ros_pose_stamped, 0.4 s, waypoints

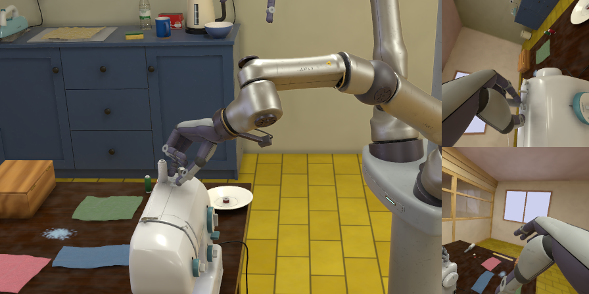R 476 -100 545, 52 48 -71, 85 -20 50, 106, tips 16 -12 136, 28 115 137, 5 116 138, -18 116 134. L 740 335 291, 60 12 -79, -39 91 -16, 7, tips 16 -30 136, 24 -72 138, 5 -36 98, -11 -30 88. Camera 878 1680 890, -16 -91 -37, -98 19 -4
right_pose: {position: {x: 0.4761, y: -0.1003, z: 0.5454}, orientation: {x: 0.672, y: 0.634, z: 0.383, w: 0.007}}
right_gripper: {position: 0.1056}
right_thumb: {thumb_x: 0.0164, thumb_y: -0.0121, thumb_z: 0.1357}
right_index: {index_x: 0.0284, index_y: 0.1147, index_z: 0.1373}
right_middle: {middle_x: 0.0055, middle_y: 0.1158, middle_z: 0.1379}
right_ring: {ring_x: -0.0176, ring_y: 0.1158, ring_z: 0.1339}
left_pose: {position: {x: 0.7401, y: 0.3347, z: 0.2907}, orientation: {x: -0.217, y: 0.921, z: -0.011, w: 0.323}}
left_gripper: {position: 0.0072}
left_thumb: {thumb_x: 0.0164, thumb_y: -0.0301, thumb_z: 0.1364}
left_index: {index_x: 0.0243, index_y: -0.0719, index_z: 0.1376}
left_middle: {middle_x: 0.0055, middle_y: -0.0358, middle_z: 0.0982}
left_ring: {ring_x: -0.0109, ring_y: -0.0303, ring_z: 0.0877}

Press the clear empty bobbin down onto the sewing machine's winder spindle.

left_pose: {position: {x: 0.7401, y: 0.3347, z: 0.2807}, orientation: {x: -0.217, y: 0.921, z: -0.011, w: 0.323}}
left_gripper: {position: 0.0086}
left_thumb: {thumb_x: 0.0167, thumb_y: -0.0289, thumb_z: 0.1371}
left_index: {index_x: 0.0243, index_y: -0.0729, index_z: 0.1386}
left_middle: {middle_x: 0.0055, middle_y: -0.0359, middle_z: 0.0983}
left_ring: {ring_x: -0.0109, ring_y: -0.0304, ring_z: 0.0875}
